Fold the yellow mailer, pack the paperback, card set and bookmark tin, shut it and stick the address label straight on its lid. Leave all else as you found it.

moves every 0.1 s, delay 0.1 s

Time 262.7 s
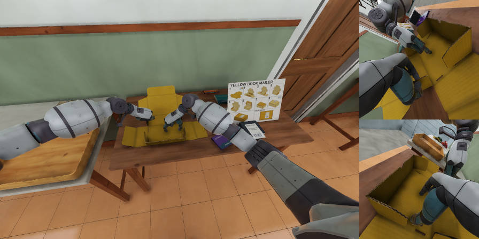C546 R489663381500600500401500483047t521512654i521604655m508555594e592619310 L447653391492589545401499484000t524453633i528435635m509444578e359574279 E491547

R494503498500502500500t501500499i500501498 L502509487
R495491498t501505494i500496493 L501510490500500501500
R500475500500501500500t503511486i502491488 L502511489
R507459502t503512481i503490484 L502514485499500502500t504480488i504519487
R513456503501500500500i503490487 L502515484500500502500
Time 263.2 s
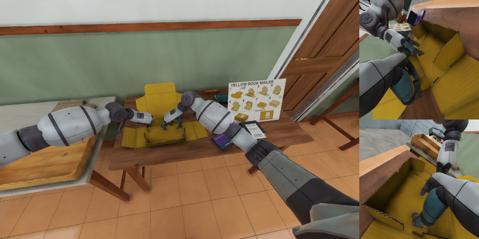C546 R489655379500600500401500485034t523521641i523596643m508555594e594617310 L448655385490587548401498483000t523453633i528435635m509444578e357574274 E491547

R518465504506500500500t501507492i502491492e522486502 L502517485500499502500
R522479505512500500500t500508498i502490498 L502518488
R525494506520500501500t500510499i501494499 L501517490
R527503507525501501500i501495500 L500514493500500501500
R526508506525501501500i500496500 L500512496
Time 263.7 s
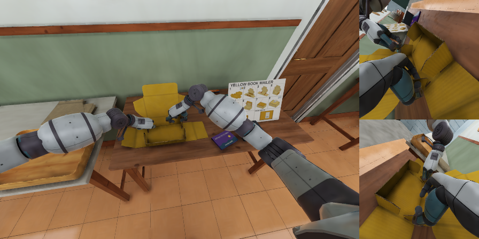C546 R500645383499597526401503486016t524533633i526584635m508555594e608614305 L449659379488587549402496482000t524453632i528435635m509444578e356577271 E491547

R522508506523500501500t500499500 L500510498
R514506504514500501500t500499500m500500499
R505504502506500500500t500501500 L499507501
R500501502t500505498i501493497m500500498
Rt500501500i500500499m500499500
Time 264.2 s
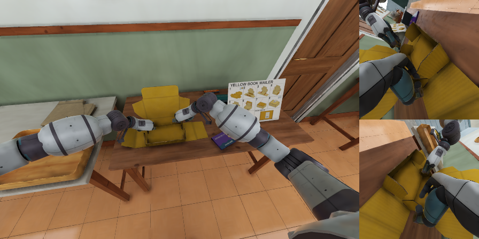C546 R506646385498589546401505487012t524535633i526580635m508555592e617616297 L449660378488586549402496482000t524453632i528435635m509444578e356577271 E491547

Rt500501500i500501500
Rt500499501m500500501
hold
R500503501
hold
hold
